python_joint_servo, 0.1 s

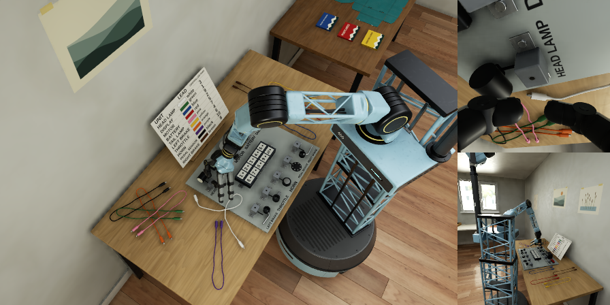R joints 13 65 -25 114 -52 -44 -57, 638 -308 75, 51 2 -86, -3 100 1, 20, tips 0 -23 158, 30 124 157, 0 21 160, -30 124 157. Torso joints 743. Base. Camera 995 439 1657, -27 -45 -85, -86 51 0
arm.servo_j([0.231, 1.141, -0.442, 1.997, -0.911, -0.762, -1.000])
arm.gripper.move(0.020)
arm.move_thumb(0.000, -0.023, 0.158)
arm.move_index(0.030, 0.124, 0.157)
arm.move_middle(0.000, 0.021, 0.160)
arm.move_ring(-0.030, 0.124, 0.157)
torso.move(0.743)
base.move(0.000, 0.000, 0.000)

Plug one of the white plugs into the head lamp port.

arm.servo_j([0.229, 1.111, -0.445, 2.011, -0.937, -0.750, -0.987])
arm.gripper.move(0.023)
arm.move_thumb(0.000, -0.025, 0.158)
arm.move_index(0.030, 0.125, 0.157)
arm.move_ring(-0.030, 0.125, 0.157)
